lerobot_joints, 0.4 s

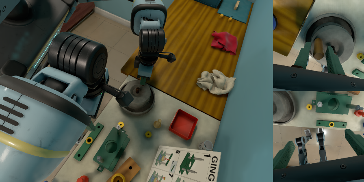R joints 150 42 -88 119 -63 97 -100, 402 -159 254, 0 0 -100, 0 -100 0, 110. L joints 132 22 -93 96 97 -89 74, 511 59 124, 0 0 -100, -1 -100 0, 34. Torso joints 299. Base. Camera 512 -309 665, -3 48 -87, 98 20 8
{"right_j1.pos": 150.3, "right_j2.pos": 41.9, "right_j3.pos": -87.8, "right_j4.pos": 119.4, "right_j5.pos": -63.0, "right_j6.pos": 97.2, "right_j7.pos": -100.4, "right_grip.pos": 100, "left_j1.pos": 132.3, "left_j2.pos": 21.5, "left_j3.pos": -93.4, "left_j4.pos": 96.3, "left_j5.pos": 97.4, "left_j6.pos": -88.9, "left_j7.pos": 74.1, "left_grip.pos": 31, "t1.pos": 298.8, "forward.pos": 0.0, "left.pos": 0.0, "turn_left.pos": 0.0}

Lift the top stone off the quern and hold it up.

{"right_j1.pos": 150.3, "right_j2.pos": 41.9, "right_j3.pos": -87.8, "right_j4.pos": 119.4, "right_j5.pos": -63.0, "right_j6.pos": 97.2, "right_j7.pos": -100.4, "right_grip.pos": 100, "left_j1.pos": 130.3, "left_j2.pos": 21.5, "left_j3.pos": -95.7, "left_j4.pos": 96.7, "left_j5.pos": 95.2, "left_j6.pos": -86.1, "left_j7.pos": 74.3, "left_grip.pos": 31, "t1.pos": 299.1, "forward.pos": -0.1, "left.pos": 0.0, "turn_left.pos": 0.0}
